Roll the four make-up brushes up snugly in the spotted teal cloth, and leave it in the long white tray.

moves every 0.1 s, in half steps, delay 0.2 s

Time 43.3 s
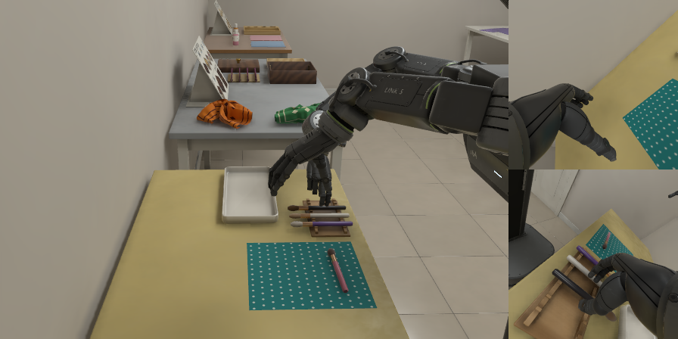C524 R548659561500600500503500400040t512513604i520566606m505565605r492534555l482533550e601581617 L523604461500600500600500503081t513510603i518411604m503411605r489410602l476412586e583552395

R504538495t500504500i500496500m500495500
R502530496t500504500i500496500m500495500
Rt500504500i500495500m500495500
R502508499t500504500i500495500m500495500
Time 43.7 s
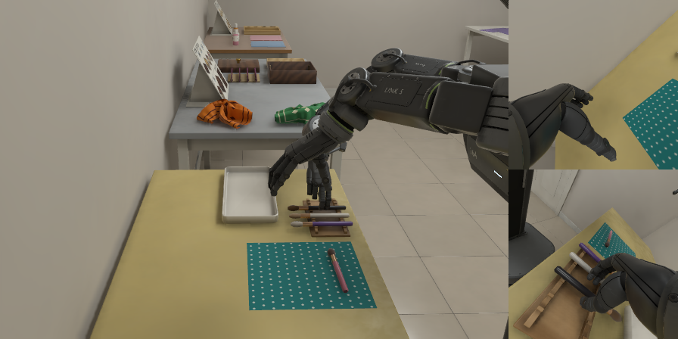C524 R548664561500600500503500400027t513519604i520558605m505558605r492534555l482533550e599583616 L523604461500600500600500503081t513510603i518411604m503411605r489410602l476412586e583552395

Rt500504500i500495500m500495500
Rt500504500i500495500m500495500
Rt500504500i500495500m500495500
Rt500505500i499495500m500495500
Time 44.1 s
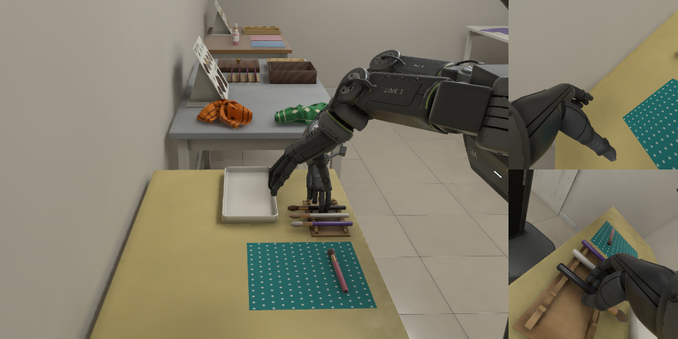C524 R548666560500600500503500400016t513524605i520552605m505552605r492534555l482533550e599584616 L523604461500600500600500503081t513510603i518411604m503411605r489410602l476412586e583552395

Rt500505500i499495500m500495500
Rt500500499m500499500
Rt500505498i500498499m500498498
Rt501508498i500498499m500497498r500500498l500500498
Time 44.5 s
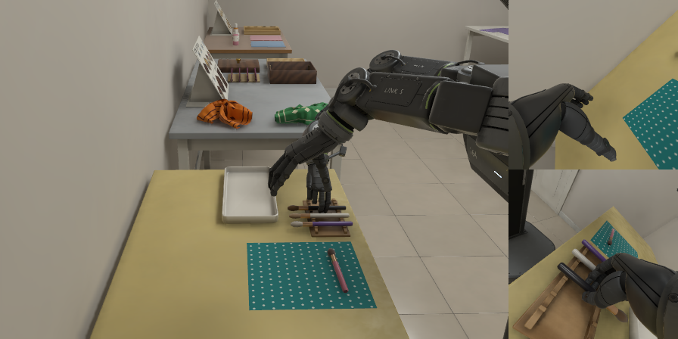C524 R548666560500600500503500400010t513526605i520548606m505548606r492534555l482533550e599584616 L523604461500600500600500503081t513510603i518411604m503411605r489410602l476412586e583552395

hold
Ri499497499r500500497
Rm500496498l501500498
Rt500506498r500500498
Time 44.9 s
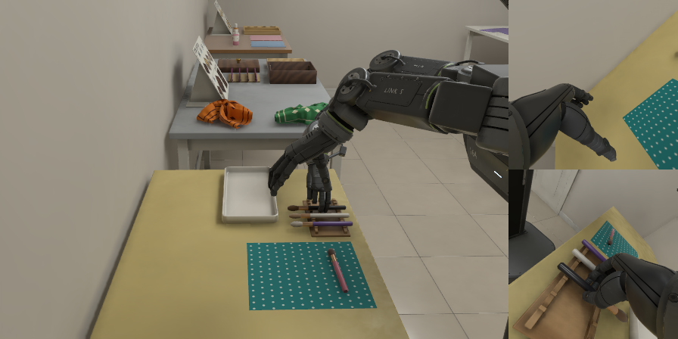C524 R548666560500600500503500400009t513527605i520548606m505548606r492534553l482533548e599584616 L523604461500600500600500503081t513510603i518411604m503411605r489410602l476412586e583552395

R502498496
Rr500501498l500501499
hold
hold
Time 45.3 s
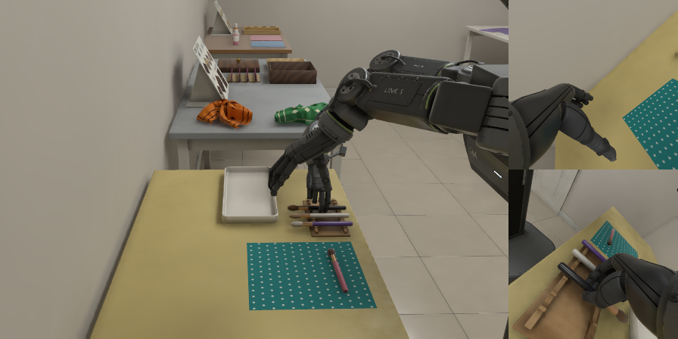C524 R548666560500600500503500400008t513527604i520548606m505548605r492534551l483533546e599584616 L523604461500600500600500503081t513510603i518411604m503411605r489410602l476412586e583552395

hold
R501468490
R501440480500502500500e502476503
R499432462500510500500
R498444449500520500500
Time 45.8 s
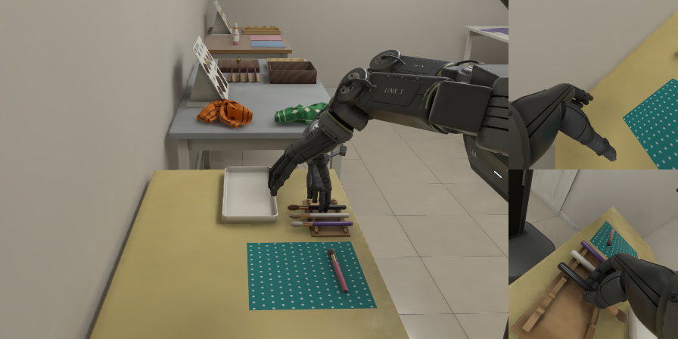C524 R548664560500600500503500400008t513527604i520548606m505548605r492535550l482534546e599584616 L523604461500600500600500503081t513510603i518411604m503411605r489410602l476412586e583552395

R498468446500532500500
R498484449500542500500
R497494444500550500500e494500499
R497496433500554500500e484504494
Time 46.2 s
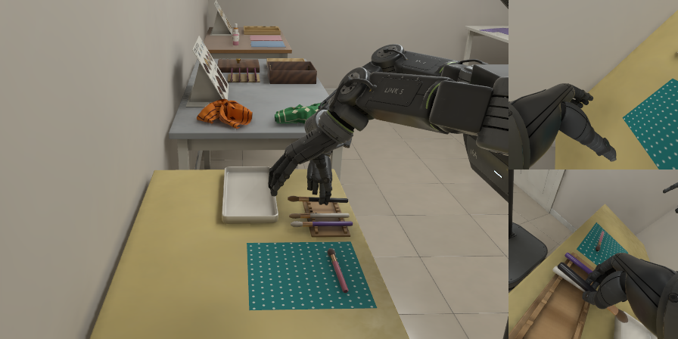C524 R547656553500600501492501400008t513527604i520548606m505548605r492535550l482534546e599580616 L523604461500600500600500503081t513510603i518411604m503411605r489410602l476412586e583552395

R497496421498554501500e472506487
R496496417498554501500e465512480 Le497500502
R497496414498554501500
R496498412498554501500
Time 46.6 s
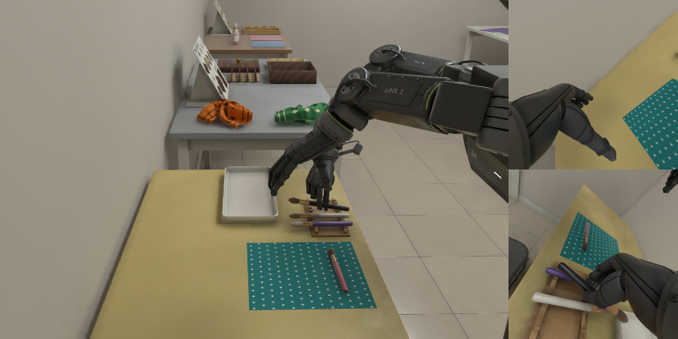C524 R546656543500600502465502406008t513527604i520548606m505548605r492535550l482534546e598580615 L523604461500600500600500503081t513510603i518411604m503411605r489410602l476412586e583552395

R496498412497554502500
R494498413497556502500
R494498413498556504500
R492496414498556504500
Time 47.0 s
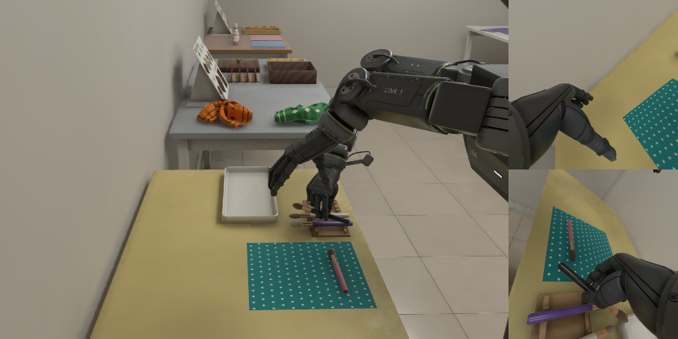C524 R546656530501600501440502420008t513527604i520548606m505548605r492535550l482534546e591582611 L523604461500600500600500503081t513510603i518411604m503411605r489410602l476412586e583552395

R492496414499556503500
R494496413499556503500
R494498413498556501500e428538408
R495498415498556501500e429530398
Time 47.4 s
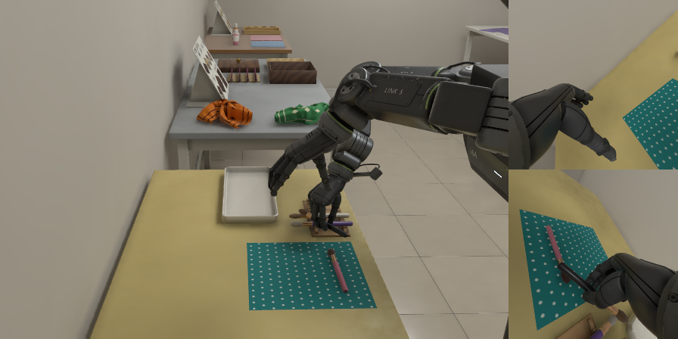C524 R544656517501600501420501440008t513527604i520548606m505548605r492535550l482534546e582589603 L523604461500600500600500503081t513510603i518411604m503411605r489410602l476412586e583552395

R494500418498556501500e430516393
R497498421501554502500e433504386
R497500437501554502500e441486391
R499502451501552502500e448466393
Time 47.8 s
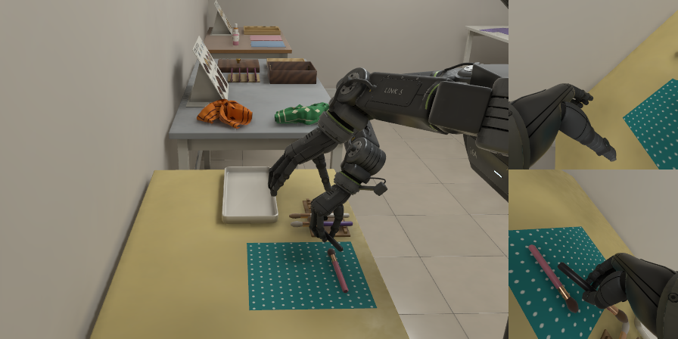C524 R543656504501600500406501467008t513527604i520548606m505548605r492535550l482534546e571594589 L523604461500600500600500503081t513510603i518411604m503411605r489410602l476412586e583552395

R498524449501542502500e454464389
R496548443501530502500e462474386
R497566452e473488400
R499568469e485498429
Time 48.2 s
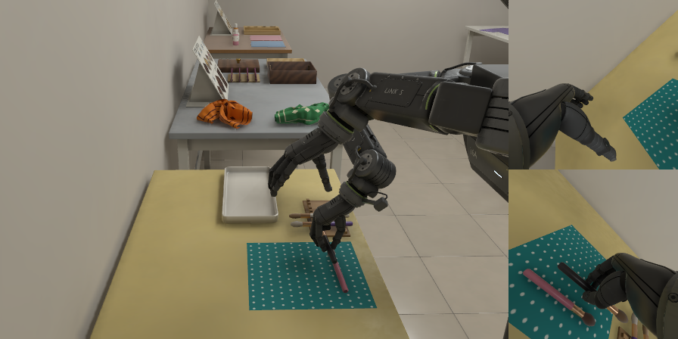C524 R542658495501600500400501492008t513527604i520548606m505548605r492535550l482534546e562591572 L523604461500600500600500503081t513510603i518411604m503411605r489410602l476412586e583552395

R501550487e493500459
R502528499
hold
hold
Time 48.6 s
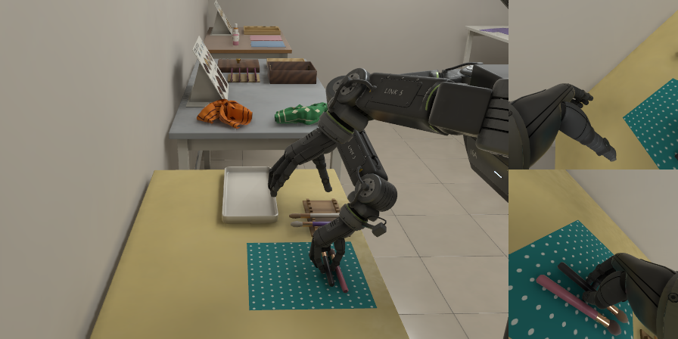C524 R542668490500600500400500497008t513527604i520548606m505548605r492535550l482534546e559590558 L523604460500600500600500503081t513510603i518411604m503411605r489410602l476412586e583552395

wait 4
R501500502
hold
hold
R501498502t500503499i500498499m500499499e499494498
R502496503t500499500i500499500m500499500e497482495
R501488502i500501500m500501500e496476491
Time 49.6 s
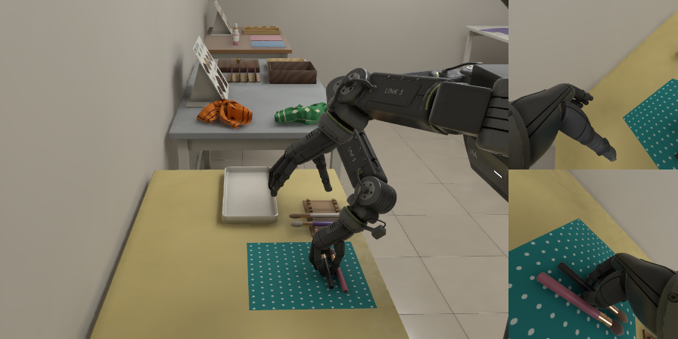C524 R542669490500600500400500497008t513527604i520548606m505548605r492535550l482534546e559590558 L523604460500600500600500503081t513510603i518411604m503411605r489410602l476412586e583552395

R501478502t500499500i500502500m500502500e496468493
R503452505t500498500i500503500m500503500e496448498
R503430512t500497500i500504500m500503500e498420504 Le498502501
R506420532500494500500t500492500i500510500m500510500r500500502l500500501e505410526
